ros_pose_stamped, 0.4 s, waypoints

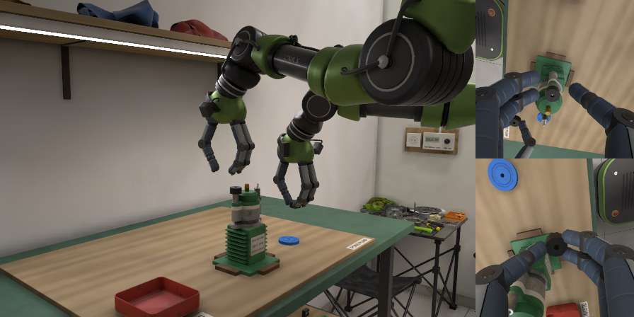R 572 -86 154, 0 0 -100, -99 13 0, 15, tips 0 -17 144, 12 17 146, -12 15 147. L 633 82 245, 0 0 -100, 99 14 0, 33, tips 0 25 145, 12 -25 146, -12 -25 146. Base. Camera 60 715 366, 64 -76 -12, -76 -65 0
right_pose: {position: {x: 0.5723, y: -0.0859, z: 0.1541}, orientation: {x: 0.661, y: -0.750, z: 0.000, w: 0.002}}
right_gripper: {position: 0.0153}
right_thumb: {thumb_x: 0.0000, thumb_y: -0.0167, thumb_z: 0.1442}
right_index: {index_x: 0.0115, index_y: 0.0166, index_z: 0.1462}
right_middle: {middle_x: -0.0115, middle_y: 0.0148, middle_z: 0.1467}
left_pose: {position: {x: 0.6327, y: 0.0824, z: 0.2448}, orientation: {x: -0.655, y: -0.755, z: 0.000, w: 0.002}}
left_gripper: {position: 0.0327}
left_thumb: {thumb_x: 0.0000, thumb_y: 0.0248, thumb_z: 0.1450}
left_index: {index_x: 0.0115, index_y: -0.0250, index_z: 0.1464}
left_middle: {middle_x: -0.0115, middle_y: -0.0250, middle_z: 0.1464}
base: {forward: 0.0000, left: 0.0000, turn_left: 0.000}

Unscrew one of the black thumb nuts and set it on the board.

right_pose: {position: {x: 0.5701, y: -0.0873, z: 0.0430}, orientation: {x: 0.661, y: -0.750, z: 0.000, w: 0.001}}
right_gripper: {position: 0.0004}
right_thumb: {thumb_x: 0.0000, thumb_y: -0.0097, thumb_z: 0.1414}
right_index: {index_x: 0.0115, index_y: 0.0106, index_z: 0.1442}
right_middle: {middle_x: -0.0115, middle_y: 0.0077, middle_z: 0.1445}
left_pose: {position: {x: 0.6393, y: 0.0427, z: 0.2397}, orientation: {x: -0.684, y: -0.730, z: 0.001, w: -0.001}}
left_gripper: {position: 0.0356}
left_thumb: {thumb_x: 0.0000, thumb_y: 0.0267, thumb_z: 0.1458}
left_index: {index_x: 0.0115, index_y: -0.0260, index_z: 0.1469}
left_middle: {middle_x: -0.0115, middle_y: -0.0260, middle_z: 0.1469}
base: {forward: -0.0001, left: 0.0000, turn_left: 0.000}
